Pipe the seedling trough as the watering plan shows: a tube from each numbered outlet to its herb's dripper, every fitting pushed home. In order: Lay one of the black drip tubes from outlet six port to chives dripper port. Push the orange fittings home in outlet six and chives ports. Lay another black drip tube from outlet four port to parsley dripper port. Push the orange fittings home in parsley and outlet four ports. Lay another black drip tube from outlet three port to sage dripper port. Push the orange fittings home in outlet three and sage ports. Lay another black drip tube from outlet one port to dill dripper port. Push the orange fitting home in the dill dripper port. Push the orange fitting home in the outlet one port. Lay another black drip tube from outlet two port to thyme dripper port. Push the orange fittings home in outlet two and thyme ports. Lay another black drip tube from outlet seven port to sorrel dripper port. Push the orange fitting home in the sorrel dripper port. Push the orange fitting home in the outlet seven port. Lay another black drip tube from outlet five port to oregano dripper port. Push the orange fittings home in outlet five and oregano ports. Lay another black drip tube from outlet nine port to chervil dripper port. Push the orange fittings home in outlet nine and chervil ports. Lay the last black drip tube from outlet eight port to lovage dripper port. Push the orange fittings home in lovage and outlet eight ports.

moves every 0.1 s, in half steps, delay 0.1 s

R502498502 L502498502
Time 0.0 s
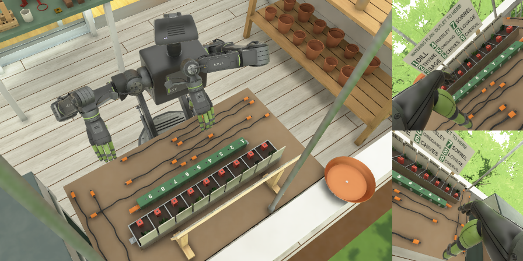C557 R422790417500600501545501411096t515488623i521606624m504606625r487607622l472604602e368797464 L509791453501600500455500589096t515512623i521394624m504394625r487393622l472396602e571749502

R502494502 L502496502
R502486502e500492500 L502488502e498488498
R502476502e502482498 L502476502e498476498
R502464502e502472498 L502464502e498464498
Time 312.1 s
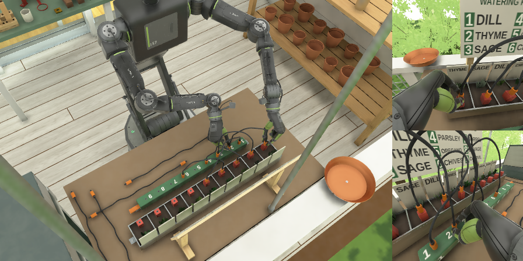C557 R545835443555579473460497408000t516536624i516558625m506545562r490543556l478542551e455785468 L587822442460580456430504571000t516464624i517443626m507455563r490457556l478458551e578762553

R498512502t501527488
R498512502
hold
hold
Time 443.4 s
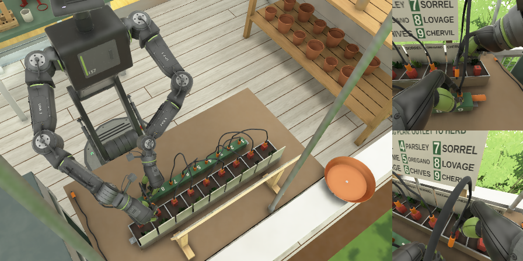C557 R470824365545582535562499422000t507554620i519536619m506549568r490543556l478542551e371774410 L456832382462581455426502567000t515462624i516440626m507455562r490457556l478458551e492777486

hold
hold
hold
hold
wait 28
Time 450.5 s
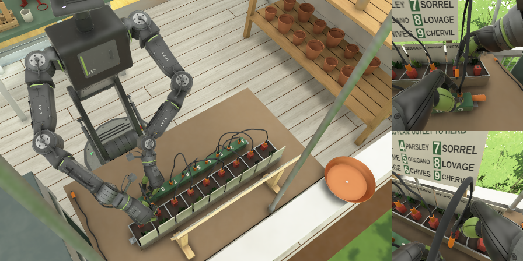C557 R470824365545582535562499422000t507554620i519536619m506549568r490543556l478542551e371774410 L456832382462581455426502567000t515462624i516440626m507455562r490457556l478458551e492777486

hold
hold
hold
hold
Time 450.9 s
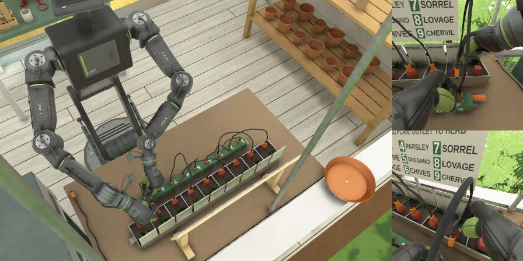C557 R470824365545582535562499422000t507554620i519536619m506549568r490543556l478542551e371774410 L456832382462581455426502567000t515462624i516440626m507455562r490457556l478458551e492777486

hold
hold
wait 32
R499488504 L501490504
R499480504 L499482504
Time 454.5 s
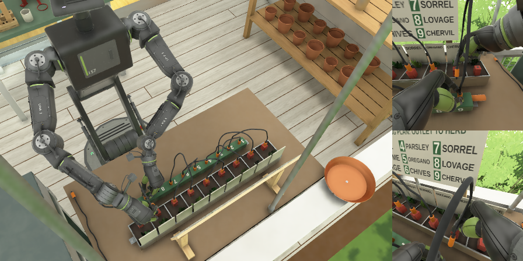C557 R470823365545582535562499422000t507554620i519536619m506549568r490543556l478542551e370773410 L456832382462581455426502567000t515462624i516440626m507455562r490457556l478458551e492776487

R492472514 L494472513t504473488i505528488
R484468525 L486466523t503481493i503520493
R473476543 L473474542t503485495i503516495
R464488559 L462488558e517502515
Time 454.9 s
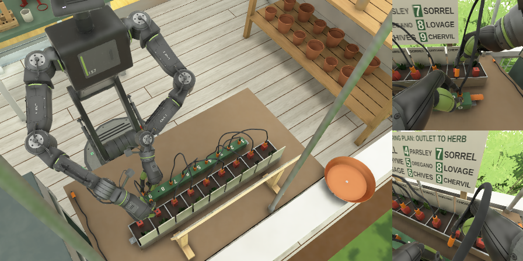C557 R468818368545582535562499422000t507554620i519536619m506549568r490543556l478542551e366771408 L453827385462581455426502567000t515462624i515440626m507455562r490457556l478458551e494775488

R459498566 L457498563t503484494i503518494e513508516
R459504566 L457502563t503480492i503521492e509514515
R459512564 L459510562t503477491i503523490e505518515
R461518562 L460518560t504475489i504526488e503522514
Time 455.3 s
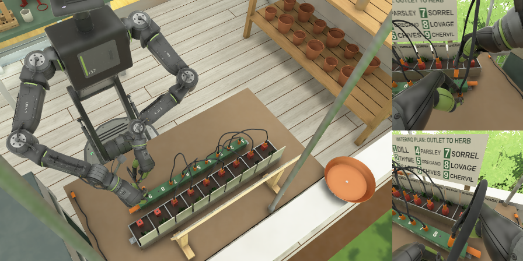C557 R459819382545582534562499422000t507554620i519536619m506549568r490543556l478542551e351769407 L444827399462581455426503567000t515462624i517440627m507455562r490457556l478458551e498777491

R462524562 L464522559t504477491i502524490e499526514
R464528559 L468526559t504485495i502516495e499526514
R466524547 L482520556504500497500e504514513
R469520532 L500516557510500490500i496516494
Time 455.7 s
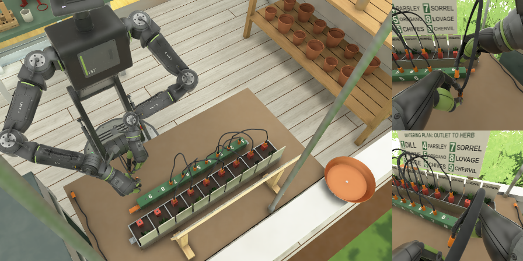C557 R449825395545582534562499422000t507554620i519536619m506549567r490543556l478542551e338772409 L437833413463582456426502567000t513462624i518440627m507455562r490457556l478458551e498783495

R477510516 L522506553517502483500t506484494i500518493
R485504505 L538498550524502477500
R487500496 L547492548526502475500t505481492i504521492e522458500
R485500495 L554490549528502475500t503477491i504523491e523456502
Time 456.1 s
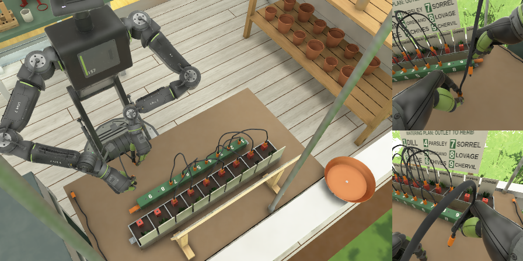C557 R446827397545582535562499422000t507554620i519536619m506549567r490543556l478542551e334773410 L443834423474591468427503568000t516463625i515440626m507455562r490457556l478458551e501780497

R485496495 L556490549528500475500t503475489i505525489e519460503
R485494495 L555492547528500475500t503472487i505528487e517462503
R482494493498500502500 L555496545528502475500t504470485i506531485e513468502
R478494492495500505500 L555500543528502473500t504470486e513470502
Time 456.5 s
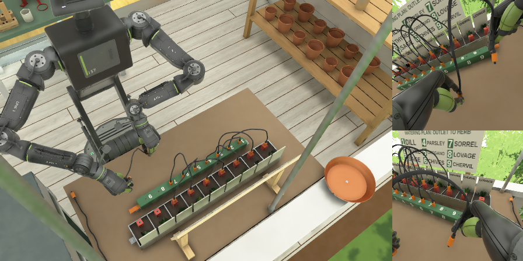C557 R441827394545583535562499422000t507554620i519536619m506549567r490543556l478542551e331771411 L458833435495599490428504570000t516462624i516440626m507455562r490457556l478458551e506770498

R476492492493500507500 L552506541526502473500
R474490491492500510500 L550508540526502475500
R472492491492498512500 L550510540528500475500t503473488i505528487
R472490491492498510500 L552512537528500473500t502481493i503520492
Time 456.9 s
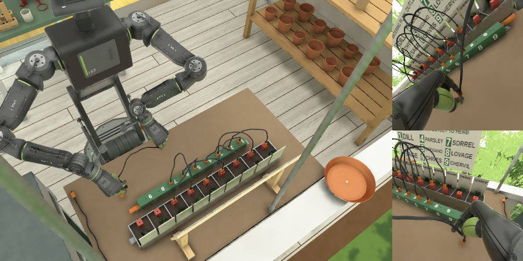C557 R436826392540587530562499422000t507554620i519536619m506549567r490543556l478542551e328769411 L468835443513599507430504571000t516462624i516440626m507455562r490457556l478458551e507767498

R472490493492500510500 L549514536526502475500t501485495i502515495e497488492
R472490493492500512500 L550514538526502475500e497488492
R472490493492500510500 L550512540526500475500e497494494
R472490491490500510500t507489504i497515506m500497500r500499503l501499503 L550514540526502475500e497500496
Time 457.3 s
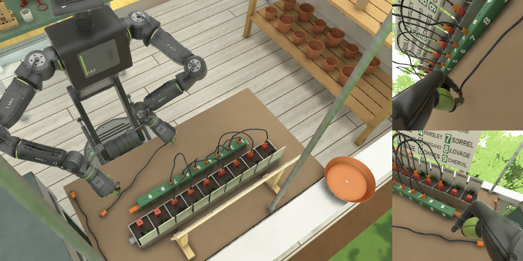C557 R429824389532592524563498422000t507554620i519536619m506549567r490543556l478542551e324765412 L482838453534590529431503572000t516463625i515440626m507455562r490457556l478458551e507764497

R472490491490500510500m500495502r500498506l501498505 L550514540526502473500e495500493
R475488494492500510500t507489503i498514505m500495504r500498507l501498506 L552514539526502473500
R475488494494500509500t507498501i500506503m500499498r500499500l500501500 L554512541522500478500
R477488496494500509500t507497501i500507503m500500498r500500498l500501498 L555514543519500482500
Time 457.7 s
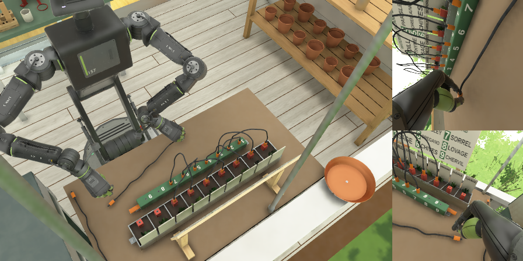C557 R422822386525595518563498422000t508549621i519541621m506544570r490541562l479540556e321763413 L494841462550575544432503573000t516463625i515440626m507455562r490457556l478458551e507765497

R480490500493500507500t506497501r500500498l500501498 L559512546516500485500
R482488501495500507500t505492503i499510504m500499501r500500501l500499501 L559510546512502488500e519496525
R482488501495500507500t505493502i500510503m500499503r500499503l501499503 L559510546510502490500e518488523
R484490501495500505500t505494502i500509503m500499504r500499504l501499504 L557508543508500490500e519490525
